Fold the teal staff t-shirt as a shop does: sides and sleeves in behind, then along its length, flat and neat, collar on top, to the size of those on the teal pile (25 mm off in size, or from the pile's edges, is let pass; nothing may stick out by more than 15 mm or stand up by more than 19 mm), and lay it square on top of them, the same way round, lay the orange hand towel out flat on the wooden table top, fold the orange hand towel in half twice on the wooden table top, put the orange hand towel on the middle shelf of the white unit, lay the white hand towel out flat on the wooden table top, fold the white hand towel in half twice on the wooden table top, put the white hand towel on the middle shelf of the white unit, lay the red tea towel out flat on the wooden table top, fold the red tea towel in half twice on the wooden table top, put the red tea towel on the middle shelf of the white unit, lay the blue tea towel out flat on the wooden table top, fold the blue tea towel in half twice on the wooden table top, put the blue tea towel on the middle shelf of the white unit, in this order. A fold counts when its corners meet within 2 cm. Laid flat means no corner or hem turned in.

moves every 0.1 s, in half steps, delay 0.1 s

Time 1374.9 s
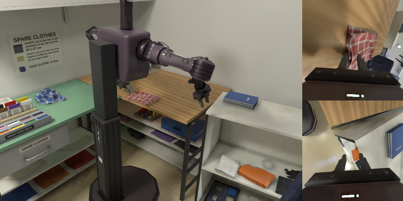C525 R594675603533591526570458557040e563588513 L472709720563568463559427466027e401592719

L513500491
L512500489
L509498492
L506498495
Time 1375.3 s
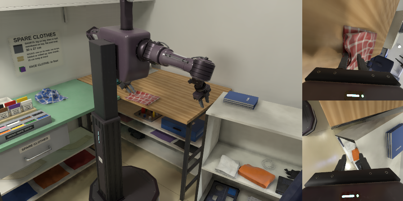C525 R594675603533591526570458557040e563588513 L475709719563568463559427466027e402592719

hold
hold
hold
L503498495
L507498493500500500492
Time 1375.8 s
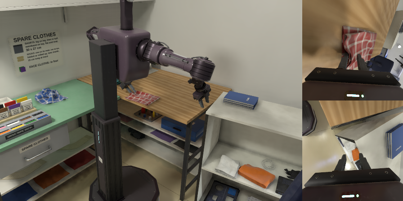C525 R594675603533591526570458557040e563588513 L476709718563568463559427466027e402592719

L504502496
L497504500500500500485
L493504501
L494504502501500499494
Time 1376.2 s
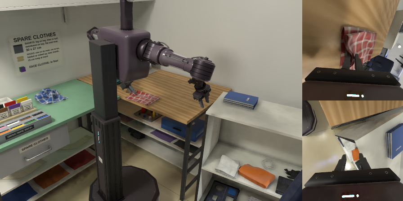C525 R594675603533591526570458557040e563588513 L476710718563568463559427466012e403593719

L496504501501500499494
L494504500500500500495
hold
hold
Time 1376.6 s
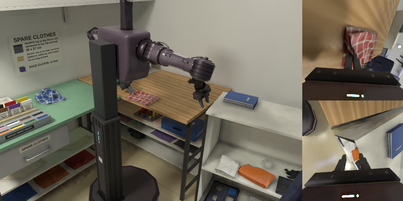C525 R594675603533591526570458557040e563588513 L475711718563568463559427466003e403593720

L497500500
hold
hold
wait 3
L499496499500502500500
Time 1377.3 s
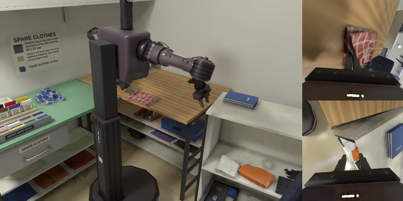C525 R594675603533591526570458557040e563588513 L475711718563568463559427466003e403593720

L497492500500504500500
L499488501500506500500
L498486504500508500500
L498488504500510500500
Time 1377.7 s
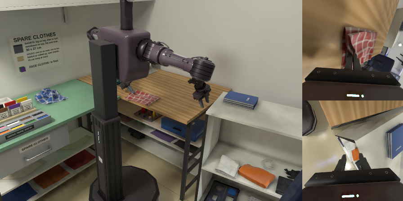C525 R594675603533591526570458557040e563588513 L474709719561568460557427463003e402592719

L497494503500510500500
L500498503500510500500
L501498504500510500500
L501498507500512500500
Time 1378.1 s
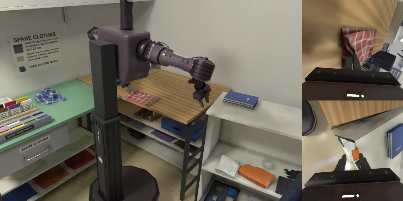C525 R594675603533591526570458557040e563588513 L474709720559568456555427459003e404593720

L500498506500512500500
L500498506501510499500
L500498503500506500500
hold
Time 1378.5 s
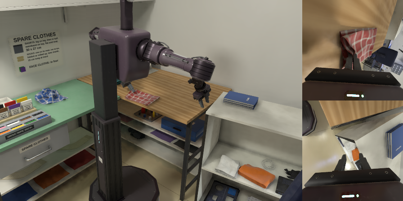C525 R594675603533591526570458557040e563588513 L475708722555568452552427456003e406593722

hold
hold
L496500496501500499500
L493500493
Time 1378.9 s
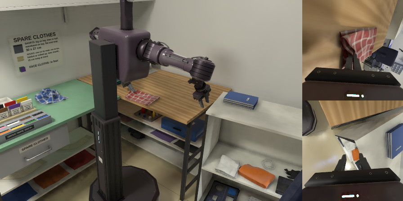C525 R594675603533591526570458557040e563588513 L474709721555568452552427455003e406593722

L492500491
L489500491500498500500
L491502492
L493504493
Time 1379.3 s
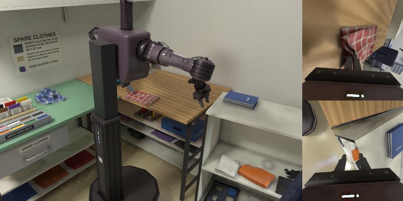C525 R594675603533591526570458557040e563588513 L473709720556568453552427456003e405593721

L496506493
L498508494
L496508496
L497506497
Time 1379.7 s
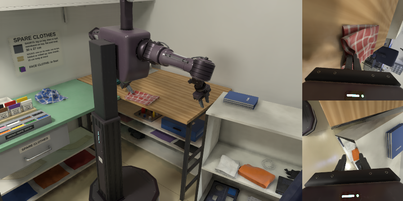C525 R594675603533591526570458557040e563588513 L472711719556568453552427456003e406594721

hold
hold
hold
L502494496500500500515
L503492495500500500519
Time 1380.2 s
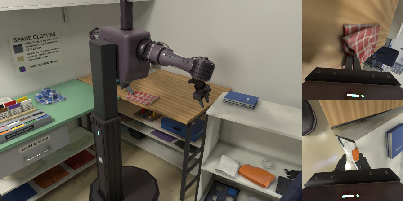C525 R594675603533591526570458557040e563588513 L472711719556568452552427456003e406594721

L505492493
L505492493
hold
hold
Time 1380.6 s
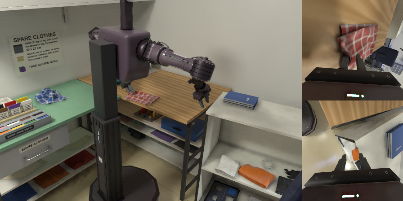C525 R594675603533591526570458557040e563588513 L473710718556568452552427456022e405593721

hold
L499498499
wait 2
L497498500
L494498502
L491498505
L488500508
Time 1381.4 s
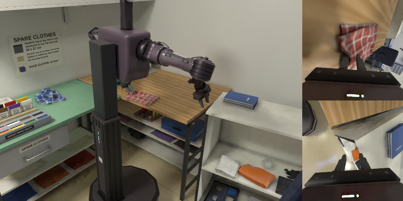C525 R594675603533591526570458557040e563588513 L472710719556568452552427456022e405593721

L485500510
L482498510
L479494513
L477492513501498501500
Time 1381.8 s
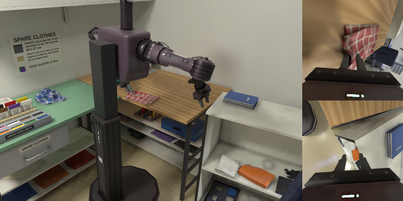C525 R594675603533591526570458557040e563588513 L468709722556568452552427456022e404593720

L480486510504496504500
L483480507507496507500
L487478506508496509500
L491480502507496507500
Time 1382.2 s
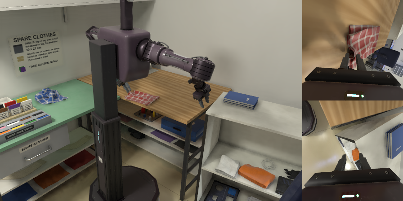C525 R594675603533591526570458557040e563588513 L465706724554572457556431455022e399590717

hold
L499496499
L499498499
hold
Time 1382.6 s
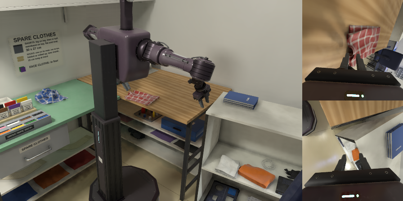C525 R594675603533591526570458557040e563588513 L464704724553574459558433454022e397589716

L500500497500500500503
L503504495499500499500
L508510491496500496508
L512516487495500494500
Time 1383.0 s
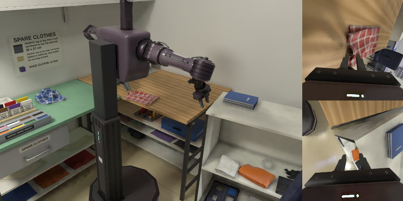C525 R594675603533591526570458557040e563588513 L465706723554573458557431455030e399589717

L515518484495500491500
L517512483496500493500
L517504483496500496500
L518500484
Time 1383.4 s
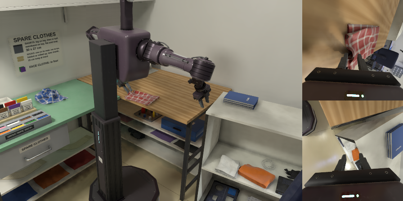C525 R594675603533591526570458557040e563588513 L469708720557568455554427458030e402592719

L519500486500500500503
L515500490
L509500495
L508498503
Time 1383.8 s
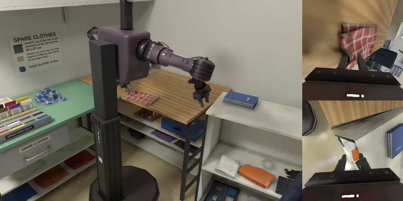C525 R594675603533591526570458557040e563588513 L472709718557568455554427458030e403592720

L511496509
L512496513
L513498515
L512498513
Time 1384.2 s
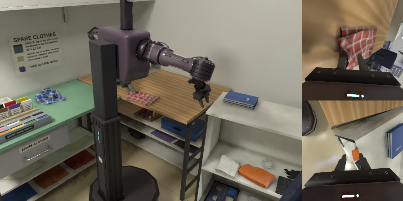C525 R594675603533591526570458557040e563588513 L474708721557568455554427458033e405593721

L509498513
L509498513
L509498513
L506498510
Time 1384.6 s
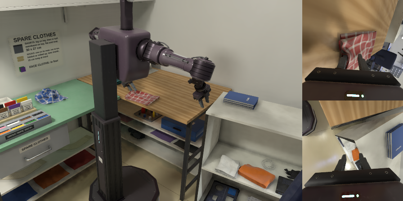C525 R594675603533591526570458557040e563588513 L477708724557568455554427458033e407594722

L505498506
hold
L500498500
hold
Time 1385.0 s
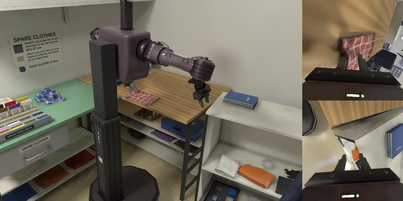C525 R594675603533591526570458557040e563588513 L478708725557568455554427458033e408594722

hold
hold
L496500501
L494500505501500499497
L494502508500500500497
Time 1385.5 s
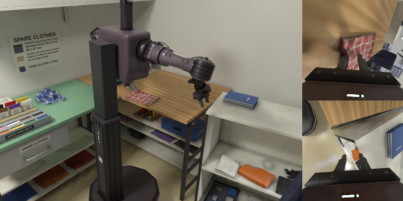C525 R594675603533591526570458557040e563588513 L477708727557568455554427458033e408594722

L491502511500500500500
L488502511
L485502510
L484500512
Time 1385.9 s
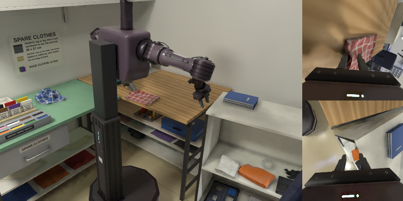C525 R594675603533591526570458557040e563588513 L475709729557568455554427458030e408595722

L482498510
L481500512
L481500512500500500497
L478496511
